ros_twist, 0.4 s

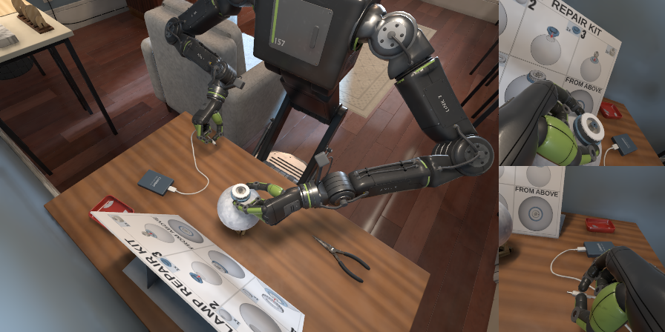R 343 -108 66, 27 45 -85, 95 -26 17, 0, tips 17 36 106, 19 53 108, 7 45 62, -10 43 56, -22 42 51. L 472 116 146, 12 -93 -34, -99 -10 -7, 29, tips 15 -17 125, 15 -75 125, 6 -45 63, -10 -43 56, -22 -42 51. Base. Camera 737 298 699, -50 -33 -80, -60 80 5

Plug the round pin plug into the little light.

right_twist: {linear: {x: 0.036, y: 0.060, z: 0.070}, angular: {x: -0.47, y: -0.32, z: 0.43}}
right_gripper: {position: 0.000}
right_thumb: {thumb_x: 0.000, thumb_y: 0.000, thumb_z: 0.000}
right_index: {index_x: 0.000, index_y: 0.000, index_z: 0.000}
right_middle: {middle_x: 0.000, middle_y: 0.000, middle_z: 0.000}
right_ring: {ring_x: 0.000, ring_y: 0.000, ring_z: 0.000}
right_little: {little_x: 0.000, little_y: 0.000, little_z: 0.000}
left_twist: {linear: {x: 0.000, y: 0.000, z: 0.000}, angular: {x: 0.00, y: 0.00, z: 0.00}}
left_gripper: {position: 0.014}
left_thumb: {thumb_x: -0.005, thumb_y: -0.001, thumb_z: -0.002}
left_index: {index_x: 0.000, index_y: 0.000, index_z: 0.000}
left_middle: {middle_x: 0.000, middle_y: 0.000, middle_z: 0.000}
left_ring: {ring_x: 0.000, ring_y: 0.000, ring_z: 0.000}
left_little: {little_x: 0.000, little_y: 0.000, little_z: 0.000}
cmd_vel: {linear: {x: 0.000, y: 0.000}, angular: {z: 0.000}}
